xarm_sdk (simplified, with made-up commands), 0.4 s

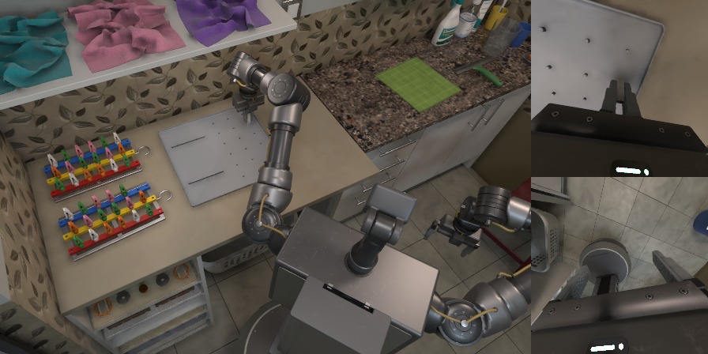R 387 -244 882, 0 0 -100, 0 -100 0, 110. L 534 568 895, 0 0 -100, 82 -57 0, 11. Base. Camera -390 67 1977, 53 23 -81, 47 -88 6
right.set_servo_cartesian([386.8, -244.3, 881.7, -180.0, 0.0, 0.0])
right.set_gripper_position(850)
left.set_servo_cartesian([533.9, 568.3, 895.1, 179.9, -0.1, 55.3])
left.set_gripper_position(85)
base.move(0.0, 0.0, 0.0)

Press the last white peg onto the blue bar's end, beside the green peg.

left.set_servo_cartesian([501.0, 579.7, 915.6, 180.1, 0.3, 58.7])
left.set_gripper_position(0)
